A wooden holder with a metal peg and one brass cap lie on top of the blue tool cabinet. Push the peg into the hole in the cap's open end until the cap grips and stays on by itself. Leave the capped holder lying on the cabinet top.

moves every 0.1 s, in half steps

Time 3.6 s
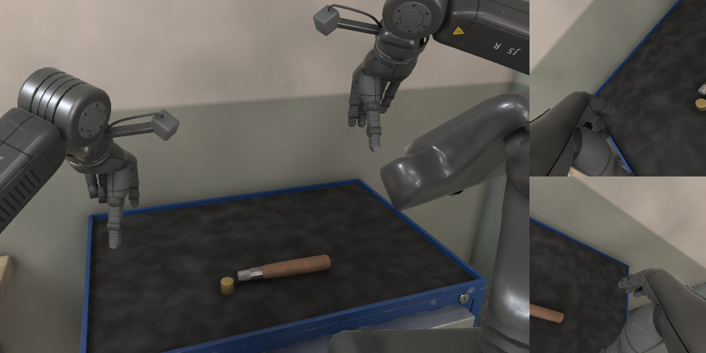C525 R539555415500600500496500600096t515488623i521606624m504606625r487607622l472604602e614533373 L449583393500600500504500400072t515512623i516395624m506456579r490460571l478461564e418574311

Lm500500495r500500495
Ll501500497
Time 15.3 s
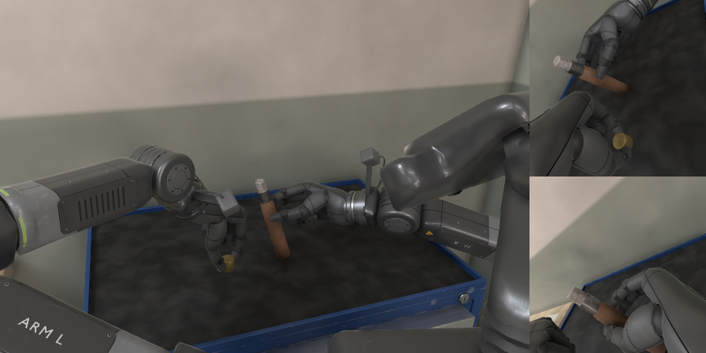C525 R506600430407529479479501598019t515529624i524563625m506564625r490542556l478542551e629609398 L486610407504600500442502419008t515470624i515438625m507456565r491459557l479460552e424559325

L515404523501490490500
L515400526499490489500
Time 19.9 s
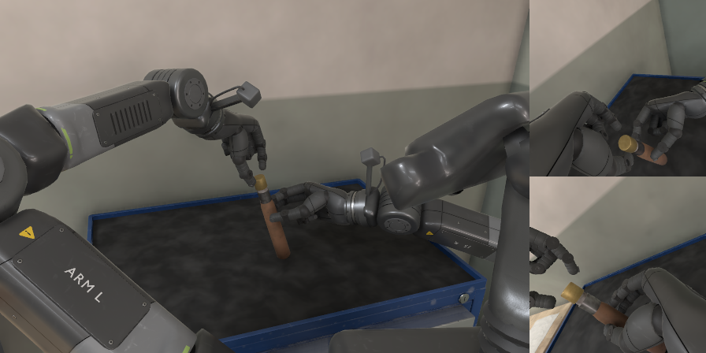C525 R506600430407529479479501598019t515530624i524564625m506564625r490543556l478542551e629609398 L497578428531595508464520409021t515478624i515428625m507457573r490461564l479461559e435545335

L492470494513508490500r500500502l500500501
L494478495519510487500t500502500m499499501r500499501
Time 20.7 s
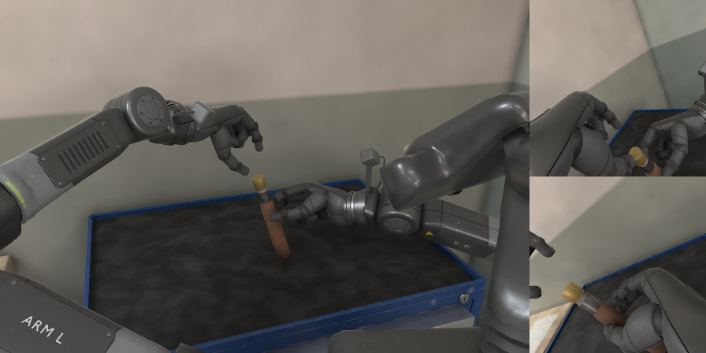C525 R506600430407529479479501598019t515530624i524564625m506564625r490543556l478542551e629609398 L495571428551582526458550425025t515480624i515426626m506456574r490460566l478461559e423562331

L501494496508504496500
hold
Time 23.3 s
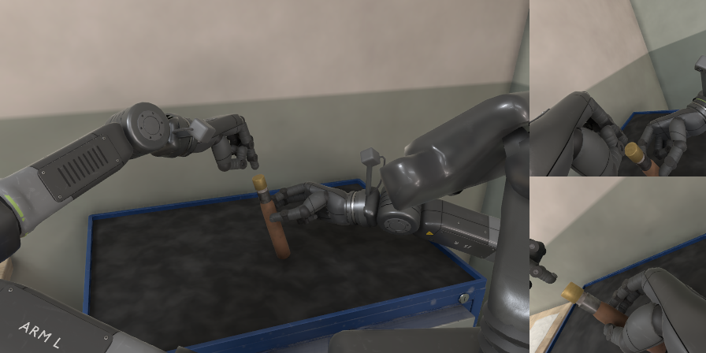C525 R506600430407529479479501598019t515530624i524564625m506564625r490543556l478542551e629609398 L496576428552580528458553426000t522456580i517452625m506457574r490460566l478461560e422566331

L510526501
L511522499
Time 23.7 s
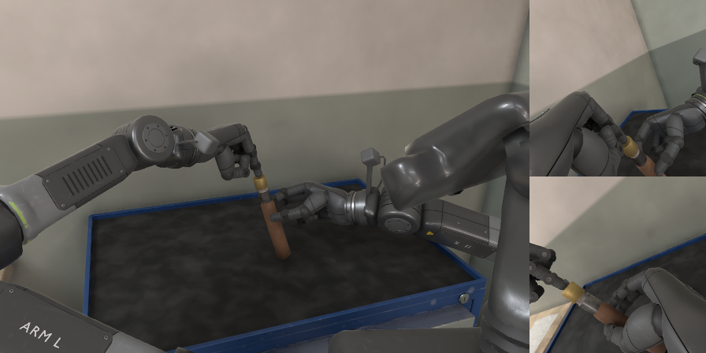C525 R506600430407529480479500598019t515530624i524564625m506564625r490543556l478542551e629609398 L497579428553580528459554426000t521456580i517451625m506457574r490460566l478461560e422567332

L510532501
L512540502
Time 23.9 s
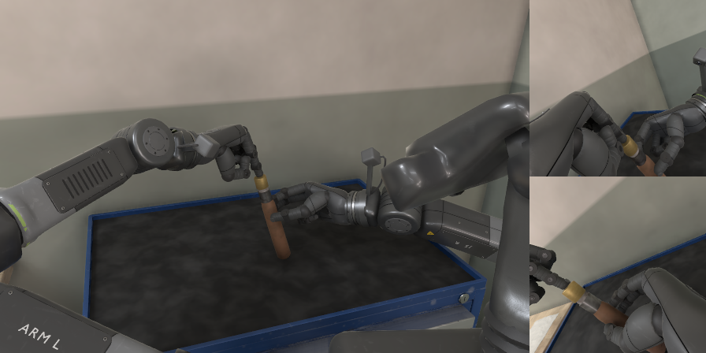C525 R506600430407529480479500598019t515530624i524564625m506565625r490543556l478542551e630609398 L497580428554579529459555427000t521456580i517449625m506457574r490460566l478461560e421567332

Rt502526490m500487494 L513542500i500503499
L513542500
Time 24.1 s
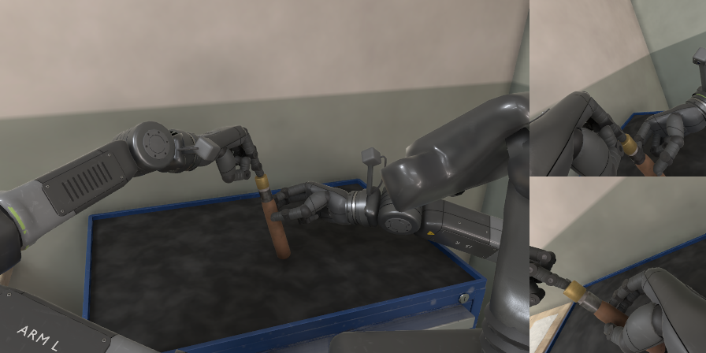C525 R506600430406529480479500598019t515531624i524565626m506565625r490543556l478542551e630609398 L497580428554578530460556427000t521456580i516448626m506457574r490460566l478461560e421568332

L512540502
hold
Li501506498
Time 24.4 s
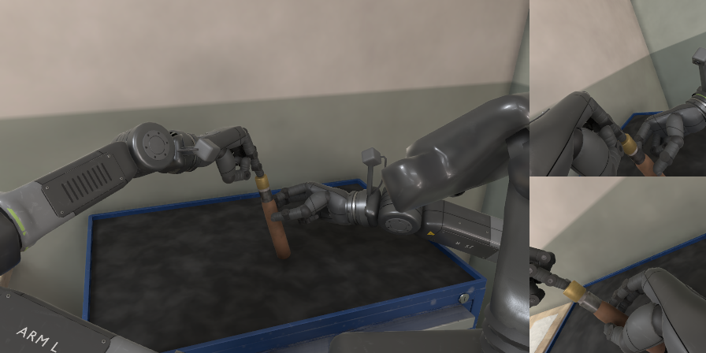C525 R506600430406529480479501598019t515531624i524565626m507565625r490543556l478542551e630610398 L497580428554578531460556428000t521456580i516448626m506457574r490460566l478461560e421568332

L510536503i501507498
L506522502i501507498
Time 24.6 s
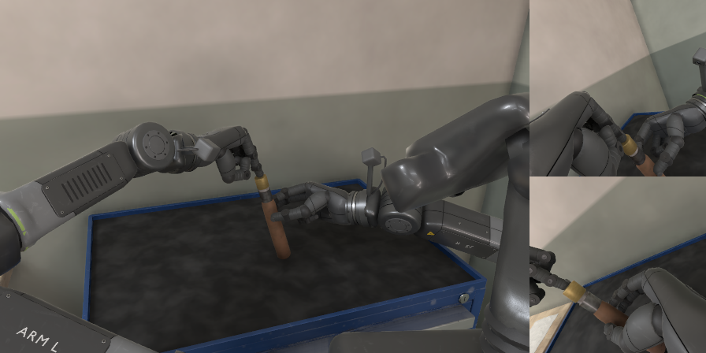C525 R506600430406529480479501598019t515531624i524565626m507565625r490543556l478542551e630610398 L497580428554578531460556428000t521456580i517449625m506457574r490460566l478461560e421568332

L502502501i501507498
L497484500i501508497
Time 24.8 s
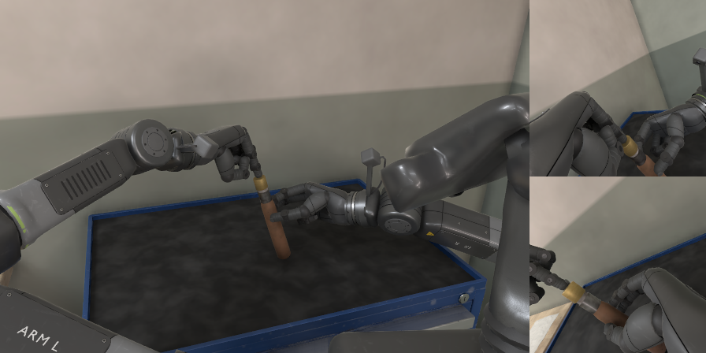C525 R506600430407529480479501598019t515530624i524564626m507565625r490543556l478542551e629610398 L497580428554579529459555427000t521456580i517450625m506457574r490460566l478461560e421567332

L493466496i501507497
L491458495i500502499
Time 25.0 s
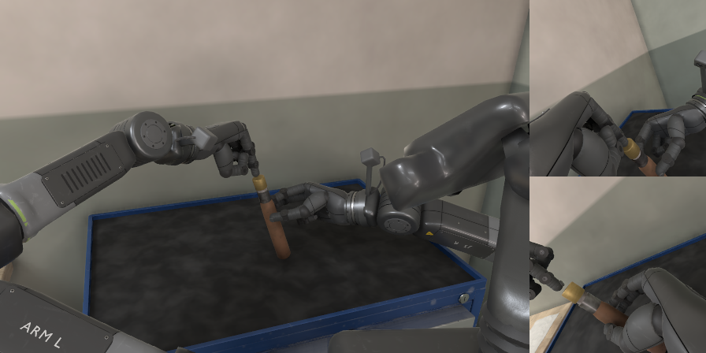C525 R506600430407529479479501598019t516530624i524564625m507564625r490543556l478542551e629610398 L496577429553580527458553426000t521456580i518457622m506457574r490460566l478461560e422567332

L494468492i499497501
L498482496
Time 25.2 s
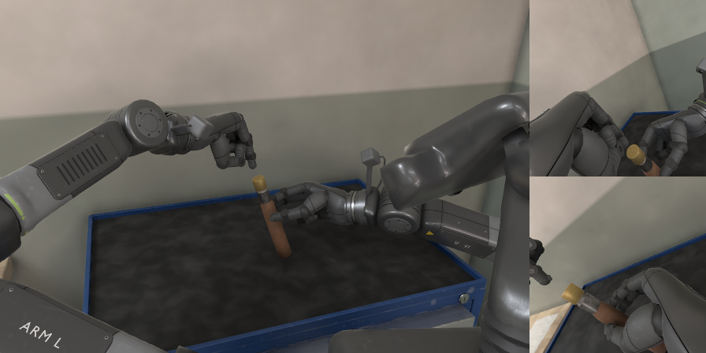C525 R506600430407529480479501598019t515530624i524564625m507565625r490543556l478542551e629609398 L495574428553580527458553426000t521456580i518457623m506457574r490460566l478461560e422566332

Li499497501
R503498500
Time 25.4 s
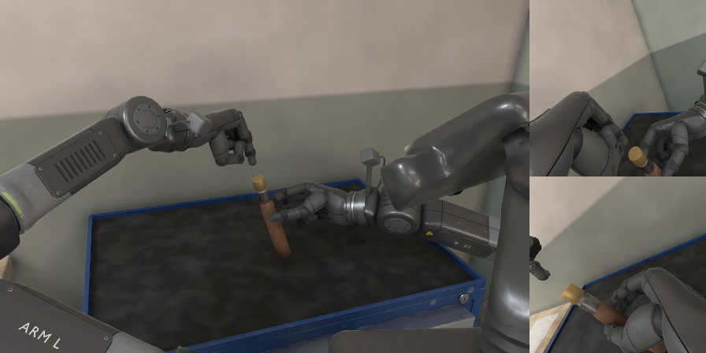C525 R506600430407529479479501598019t515530624i524564625m507565625r490543556l478542551e629609398 L495573428553580527458553426000t521456580i518454623m506457574r490460566l478461560e422565331

L503498497
hold
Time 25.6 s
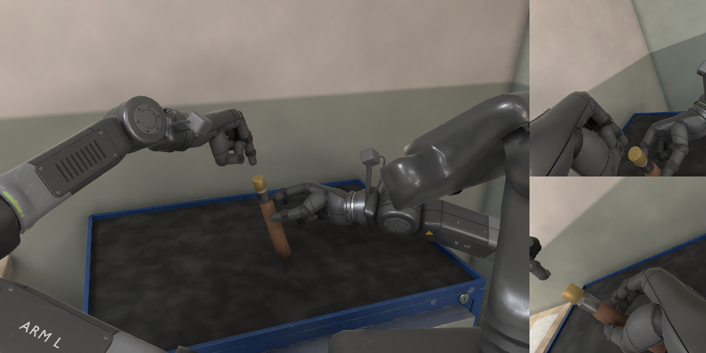C525 R506600430407529479479501598019t515530624i524564625m507565625r490543556l478542551e629609398 L495573428553580527458553426000t521456580i517454624m506457574r490460566l478461560e422565331

Lt500500502i499497501
Lt500501515i498483504
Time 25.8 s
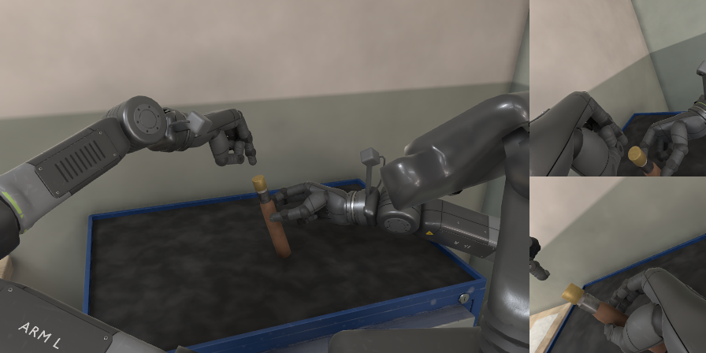C525 R506600430407529479479501598019t515530624i524564625m507565625r490543556l478542551e629609398 L495573428553580527458553426000t521456580i517454624m506457574r490460566l478461560e422565331

Lt497517537i497462504
Lt495545541i498450500l501500500
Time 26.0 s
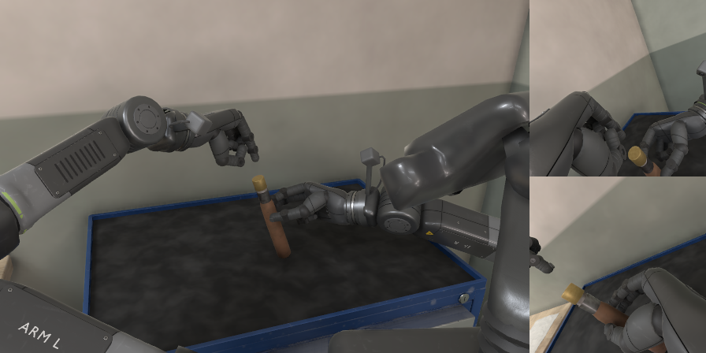C525 R506600430407529479479501598019t515530624i524564625m507565625r490543556l478542551e629609398 L495573428553580527458553426000t520458597i515436628m506457574r490460566l478461560e422565331

Lt495551527i499460497
Lt497539507i500476495l501500500
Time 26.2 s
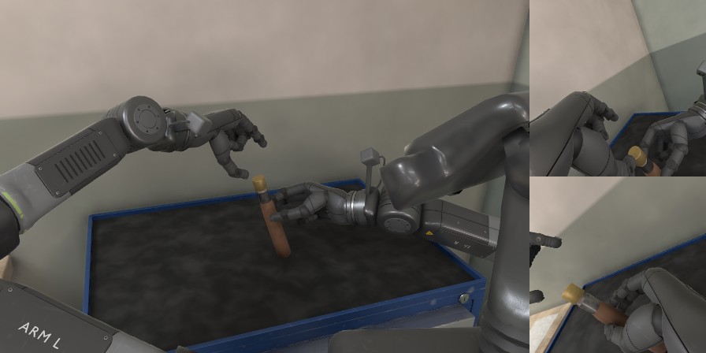C525 R506600430407529479479501598019t515530624i524564625m507565625r490543556l478542551e629609398 L495573428553580527458553426048t516493625i514403626m506457574r490460566l478461560e422565331

Lt499519498i501491497
hold
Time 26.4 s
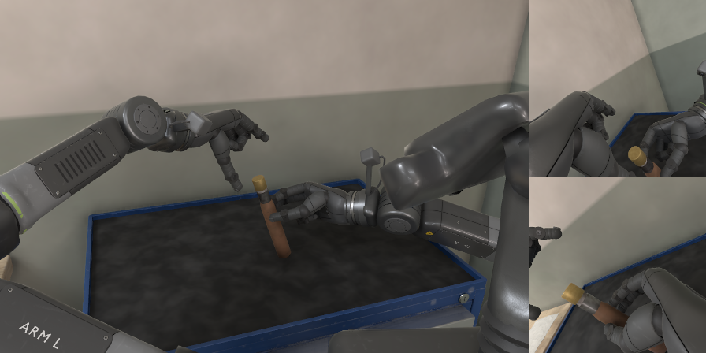C525 R506600430407529479479501598019t515530624i524564625m507565625r490543556l478542551e629609398 L495573428553580527458553426065t515507624i515398625m506457574r490460566l478461560e422565331

hold
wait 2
L506504500496502507500t500495501i500505500
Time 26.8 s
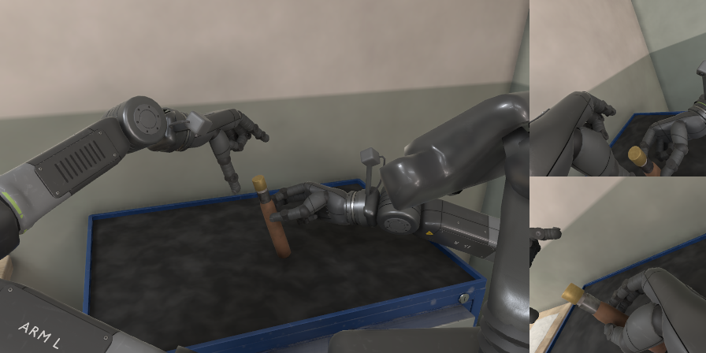C525 R506600430407529479479501598019t515530624i524564625m507565625r490543556l478542551e629609398 L495573428553580527458553426070t515512623i515399625m506457574r490460566l479461560e422565331

L508508499490502515500t500490501i500510500
L513514500483504523500t500487501i500509500
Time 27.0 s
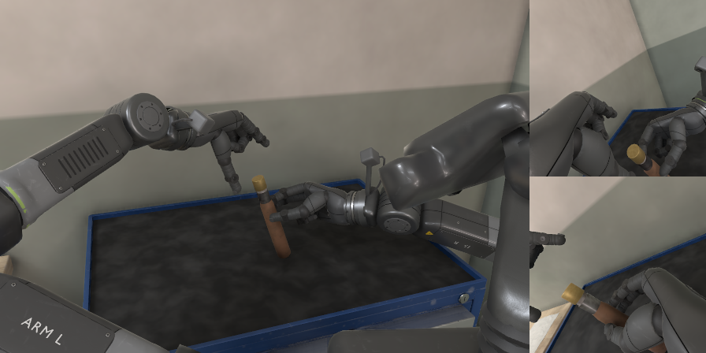C525 R506600430407529479479501598019t515530624i524564625m507565625r490543556l478542551e629609398 L495574428549584524455548425061t515507624i515405627m506457574r490460566l479461560e423563333

L516516500479504527500t500487500
L514516502479504527500t500488500i500507499
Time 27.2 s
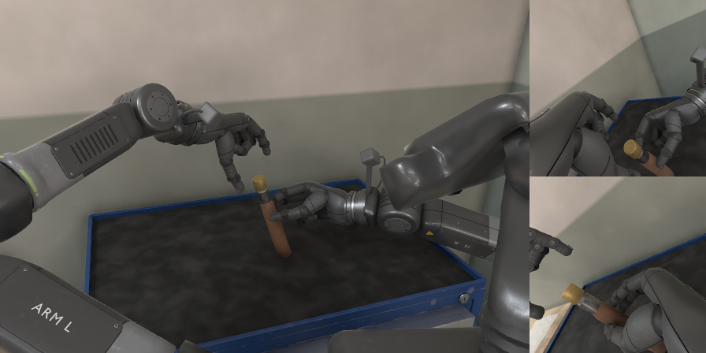C525 R506600430407529479479501598019t515530624i524564625m507565625r490543556l478542551e629609398 L496576428542589517450539422051t515498624i515410626m506457574r490460566l479461560e426558335

L513514500483504523500t500488500i500510500
L508514499489502517500t500488500i500511500
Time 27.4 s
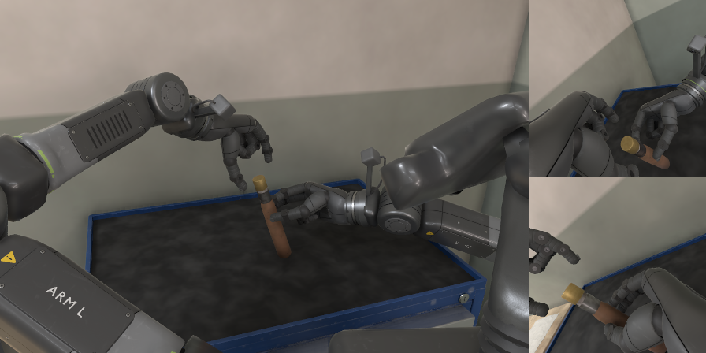C525 R506600430407529479479501598019t515530624i524564625m507565625r490543556l478542551e629609398 L497578428534593511446529421041t515491624i515415626m506457574r490460566l479461560e429554337

L507514498494502510500t500489500i500512500
L508516499t500490500i500512500e509488505
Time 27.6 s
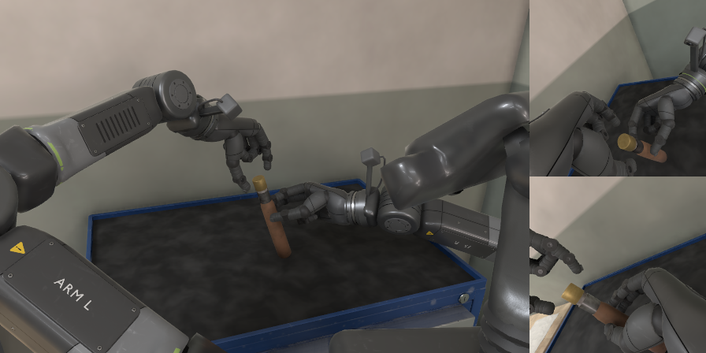C525 R506600430407529479479501598019t515530624i524564625m507565625r490543556l478542551e629609398 L497580428530595508444525421030t515484624i515422626m506457574r490460566l479461560e431552339

L510516498499500502500t500492500i500505500e505494504
L507510498t500498500i500505500
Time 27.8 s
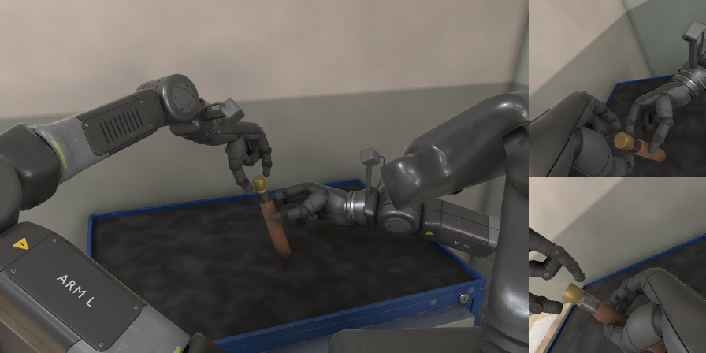C525 R506600430407529479479501598019t515530624i524564625m507565625r490543556l478542551e629609398 L498582428530595508444524421021t515479624i516428626m506457574r490460566l479461560e431551339

L504502498t500497500
Rt504526490m499486494 Li500505499
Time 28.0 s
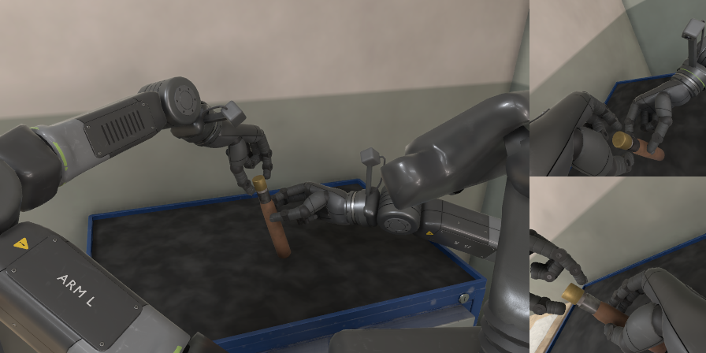C525 R506600430407529479479501598019t515530624i524564625m507565625r490543556l478542551e629609398 L498583428530595508444524420020t515478624i516430626m506457574r490460566l479461560e431552339

Lt500493499i500509498m500500498r500500497l500500498
Lt500496500i499505500m500499500r499500500l501500500
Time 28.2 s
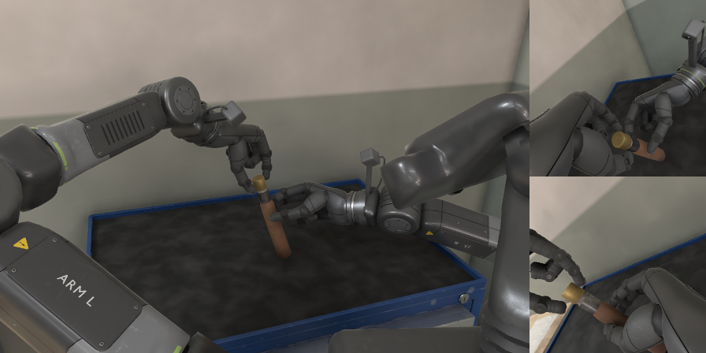C525 R506600430407529479479501598019t516530624i524564625m507564625r490543556l478542551e629609398 L498583428530595508444524420016t515475624i516433625m506457574r490460565l479461559e431552339

Lt500496500r500500501l500500501
Lt500497500i500497500
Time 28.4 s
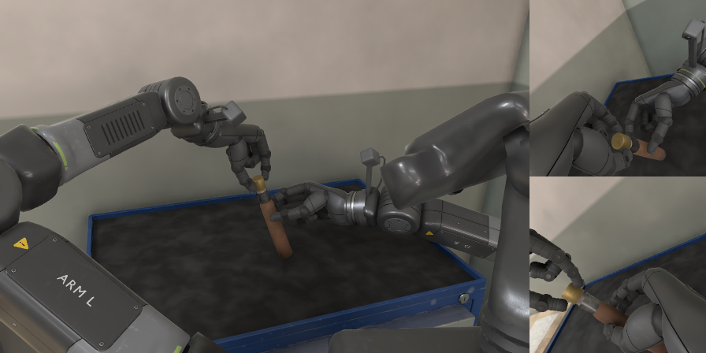C525 R506600430407529479479501598019t516530624i524564625m507564625r490543556l478542551e629609398 L498583428530595508444524420012t515473624i515435625m506457573r490460565l479461559e431552339

Lt500496500i500497500m500500501
Lt500496500
